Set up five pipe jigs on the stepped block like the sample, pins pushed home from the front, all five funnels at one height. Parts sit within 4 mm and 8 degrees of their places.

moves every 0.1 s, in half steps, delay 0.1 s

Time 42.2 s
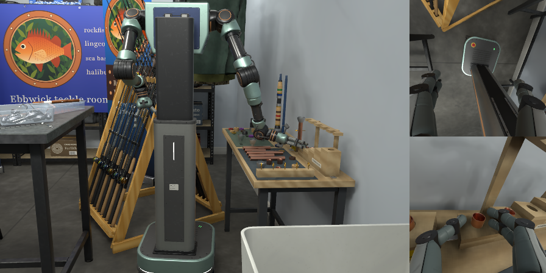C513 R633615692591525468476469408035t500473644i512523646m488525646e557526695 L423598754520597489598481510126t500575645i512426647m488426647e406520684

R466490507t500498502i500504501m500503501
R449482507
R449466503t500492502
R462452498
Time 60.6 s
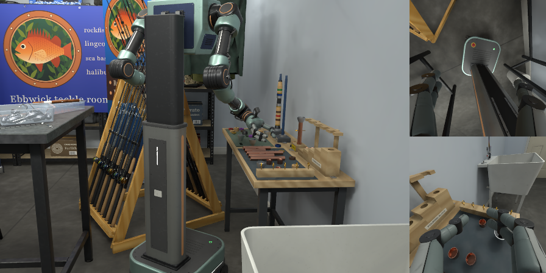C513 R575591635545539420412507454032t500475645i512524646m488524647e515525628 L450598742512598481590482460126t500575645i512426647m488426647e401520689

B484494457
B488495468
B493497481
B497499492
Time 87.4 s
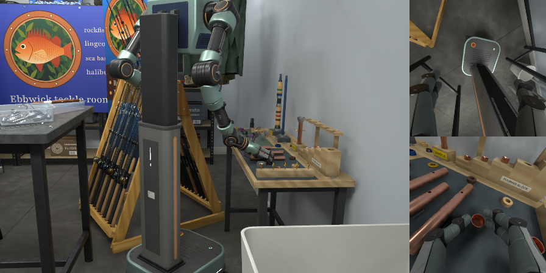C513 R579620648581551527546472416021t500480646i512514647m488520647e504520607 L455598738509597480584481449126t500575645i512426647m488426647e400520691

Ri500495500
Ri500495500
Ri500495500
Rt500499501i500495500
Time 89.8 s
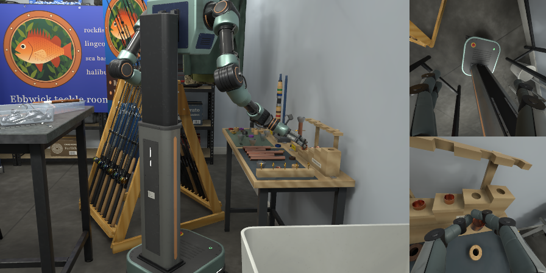C513 R621598639581550469481472406008t500483645i512496642m488519647e530525608 L455598738509597480584481449126t500575645i512426647m488426647e400520691

R578484490500522504500
R568492488501512502500
R549498489500506500500
R532498494
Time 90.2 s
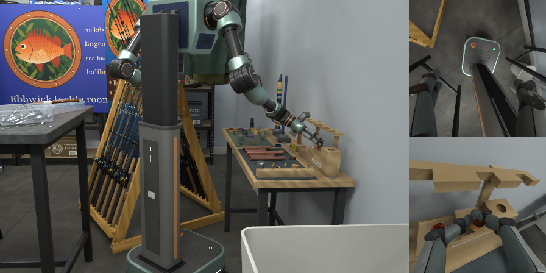C513 R635596637576551460471472408008t500483645i512496642m488519647e541525612 L455598738509597480584481449126t500575645i512426647m488426647e400520691

R516498498
hold
R500498500
hold
hold
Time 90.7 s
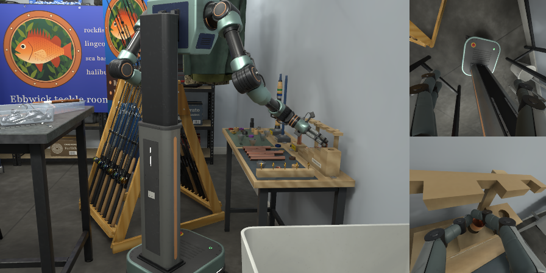C513 R639596636576551460470472409008t500483645i512496642m488519647e545525613 L455598738509597480584481449126t500575645i512426647m488426647e400520691

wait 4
Rt500510497m500482493
hold
R496498501
hold
hold
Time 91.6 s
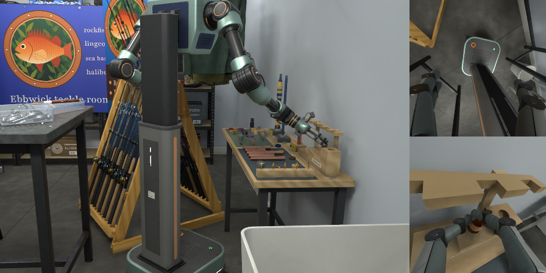C513 R638596636576551460470472409008t500482645i512496642m488518647e545525613 L455598738509597480584481449126t500575645i512426647m488426647e400520691

hold
R499500503499500503500
R500502504497500503500
R500506504496500501500
R500510504494500502500
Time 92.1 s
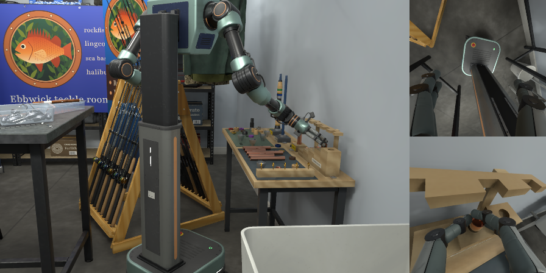C513 R638597636575552459471471409008t500482645i512496642m488518647e545526614 L455598738509597480584481449126t500575645i512426647m488426647e400520691

R499510503
R499508503
R498508501
R498508501
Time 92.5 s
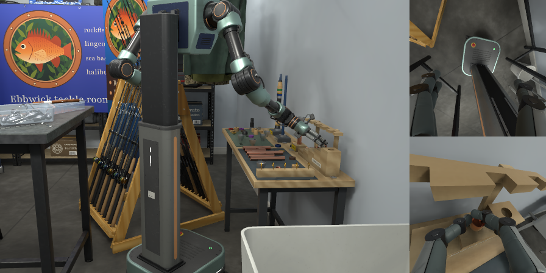C513 R638599637575551458471468410008t500483645i512496642m488518647e544527616 L455598738509597480584481449126t500575645i512426647m488426647e400520691

hold
hold
R499500498
R499496498
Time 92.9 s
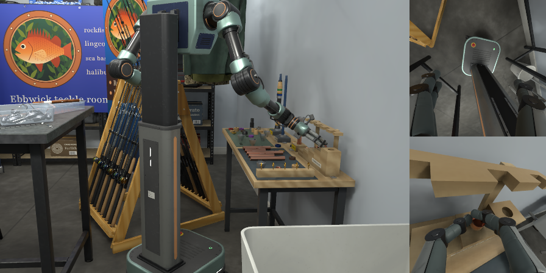C513 R638599637575551458471468410008t500483645i512496642m488518647e544527617 L455598738509597480584481449126t500575645i512426647m488426647e400520691

R500490500501502502500
R500486500500504500500
R501484502499514498500
R499488503500524500500
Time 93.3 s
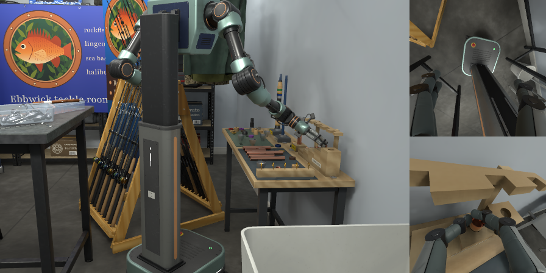C513 R639597637572552454466468411008t500482646i512496642m488518647e545528617 L455598738509597480584482449126t500575645i512426647m488426647e400520691

R501494504500530500500
R503498503498532501500
R503500503500534500500
R501498502500532500500
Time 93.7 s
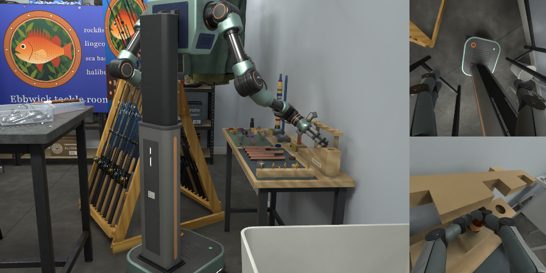C513 R639597637559552438446468422008t500482646i512496642m488518647e550531628 L455598738509597480584481449126t500575645i512426647m488426647e400520691

R499498503500524500500
R499498503500516500500
R498498501500508500500
hold
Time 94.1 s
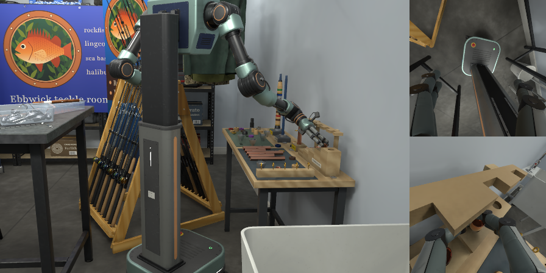C513 R639597637551552431437468429008t500482646i512496642m488518647e553531633 L455598738509597480584481449126t500575645i512426647m488426647e400520691

R500496500
hold
hold
hold
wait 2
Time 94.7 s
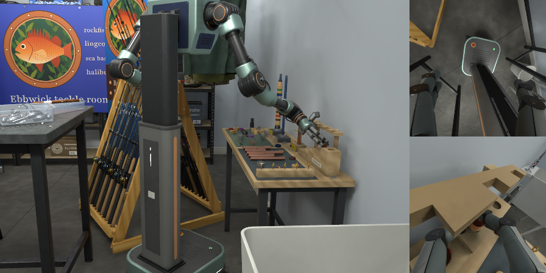C513 R639597637550552431436468430008t500482646i512496642m488518647e553531634 L455598738509597480584481449126t500575645i512426647m488426647e400520691

R499498498
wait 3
R497500499
R497502499
R498506501501500497500
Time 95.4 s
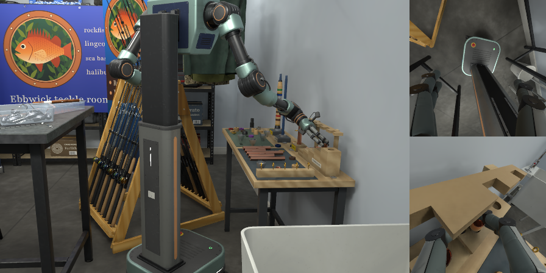C513 R639597637550552431437468430008t500482646i512496642m488518647e553531633 L455598738509597480584481449126t500575645i512426647m488426647e400520691

R498508501
R496510500
R496510501
R498508501
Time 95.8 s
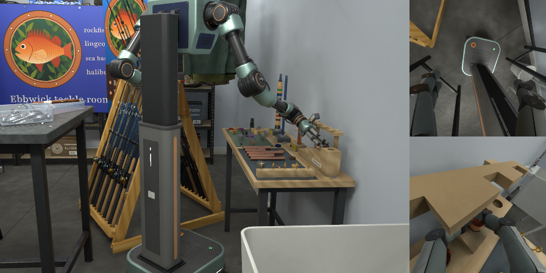C513 R639599637551551431436469430008t500482646i512496642m488518647e553532635 L455598738509597480584481449126t500575645i512426647m488426647e400520691

hold
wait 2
Rt500506498m500491497
R497496499t500501500m500499500
Rt500498500i500502500m500501500
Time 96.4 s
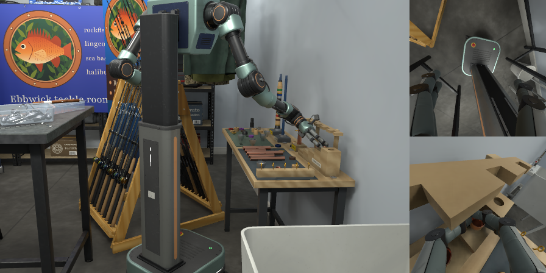C513 R639600637551552431436469429008t500482646i512496642m488518647e553532635 L455598738509597480584481449126t500575645i512426647m488426647e400520691

R498494501t500497500i500503500m500503500
R495494504t500496499i500505500m500504499
R490494508t500493499i500514502m500508499
R474492515t500492500i500524504m500508500
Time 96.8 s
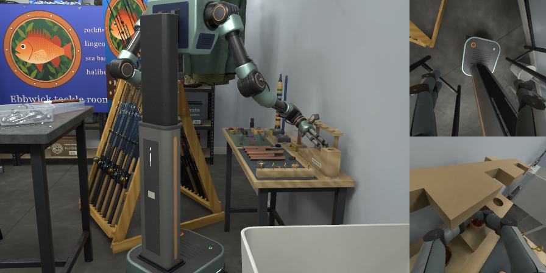C513 R639599637551552431436469430014t500479646i512499642m488521647e553532635 L455598738509597480584481449126t500575645i512426647m488426647e400520691

R456488520t500496500i500523503m500504500
R438488512499498498500i500517502
R422494499499496498500i500509501m500499500
R415504480497494497500
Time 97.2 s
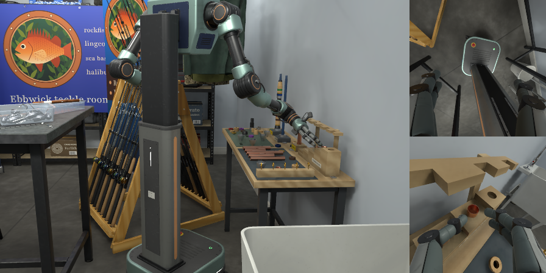C513 R630597641552551432437469429035t500473645i512521646m488527647e546533632 L455598738509597480584481449126t500575645i512426647m488426647e400520691

R414516468499492496500m500499500
R415524460501490497500
R414530457500490500500
R418532455500490500500
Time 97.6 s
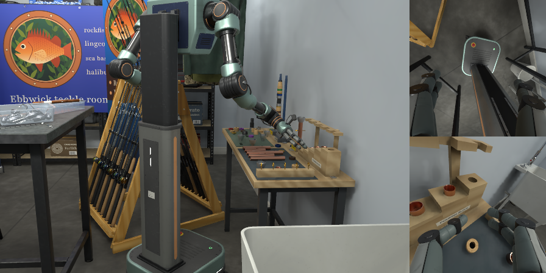C513 R611601634557550435441470425036t500473645i512525646m488526647e531533622 L455598738509597480584481449126t500575645i512426647m488426647e400520691

R418530455502490499500
R418526457502488499500
R427520462502490499500
R446514472503494501500
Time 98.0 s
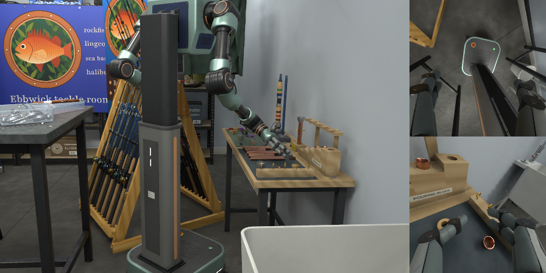C513 R593607625562551440447471420036t500473645i512525646m488526647e515528614 L455598738509597480584481449126t500575645i512426647m488426647e400520691

R467508483503496501500
R486504493
hold
hold
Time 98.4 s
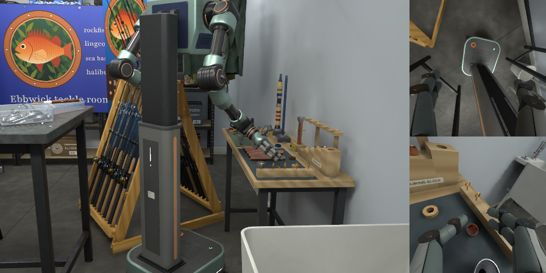C513 R584610621564552443450472418036t500473645i512525646m488526647e509525611 L455598738509597480584481449126t500575645i512426647m488426647e400520691

hold
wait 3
R501500502
hold
R501500502
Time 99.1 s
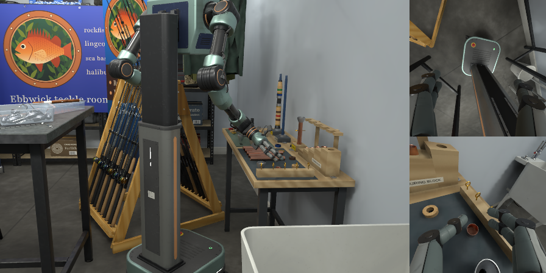C513 R585610621564552443450472418036t500473645i512525646m488526647e509525611 L455598738509597480584481449126t500575645i512426647m488426647e400520691

R501498502
hold
R500500500
R500506500
R501514502
R501524502
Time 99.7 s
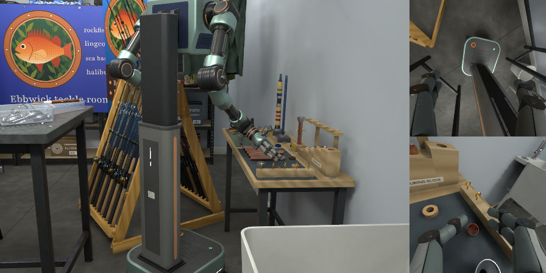C513 R585610621564552443450472418036t500473645i512525646m488526647e509525611 L455598738509597480584481449126t500575645i512426647m488426647e400520691

R501534502
R499534503
R499528503
R500518500
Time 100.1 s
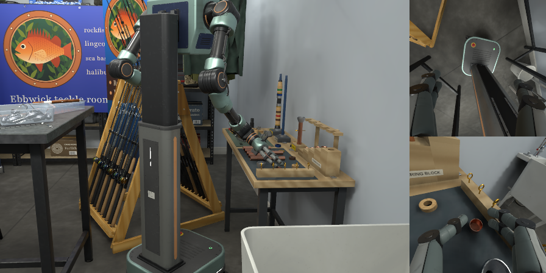C513 R585618621564552443450472418036t500473645i512525646m488526647e511529617 L455598738509597480584481449126t500575645i512426647m488426647e400520691

R500510500
hold
hold
hold
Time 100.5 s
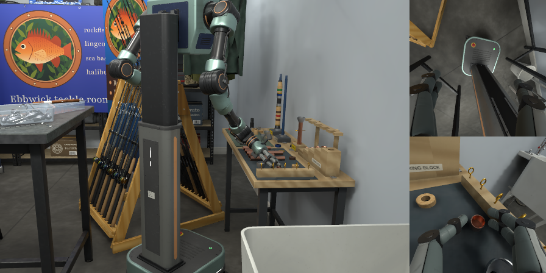C513 R585620621564552443450472418036t500473645i512525646m488526647e511529618 L455598738509597480584481449126t500575645i512426647m488426647e400520691

Rt500505500i500495500m500495500
hold
Rm500495500
Rt500505500i500495500m500495500
Rt500505500i500495500m500495500
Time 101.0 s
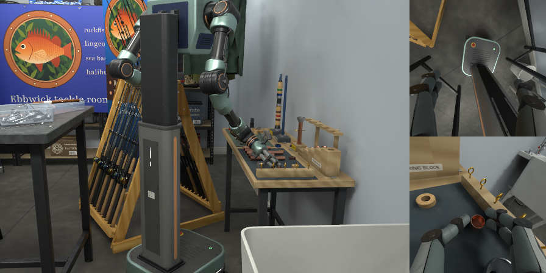C513 R585620621564552443450472418027t500478645i512521646m488522647e511529618 L455598738509597480584481449126t500575645i512426647m488426647e400520691

Rm500495500
Rt500499500i500495500m500499500
Rt500499500i500495500
Ri500495500
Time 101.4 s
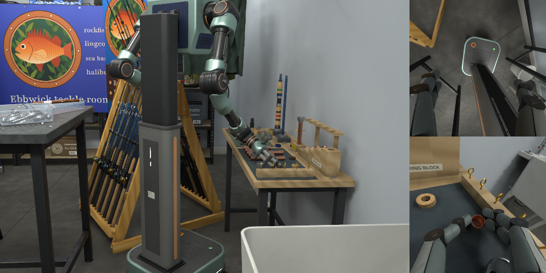C513 R585620621564552443450472418021t500480646i512516646m488519647e511529618 L455598738509597480584481449126t500575645i512426647m488426647e400520691

Ri500495500
Ri500495500
Ri500495500
Ri500495500
